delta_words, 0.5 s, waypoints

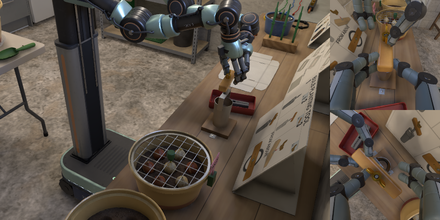R 257 559 976, 23 97 11, 41 0 -91, 50, tips 0 -36 146, 12 31 146, -12 32 147. L 268 587 1039, -36 50 -79, -91 0 42, 20, tips 0 19 145, 12 -18 147, -12 -18 146. Base. Camera 804, 2 59 80, 100 -4 0

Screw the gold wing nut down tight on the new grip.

R left 6 down 1 away 5 tipnear 1 cw 1 tipleft 1 close 13t500500500i500486500m500486500 L left 2 tipaway 0 close 15t500468483i500528486m500526487 B500500500
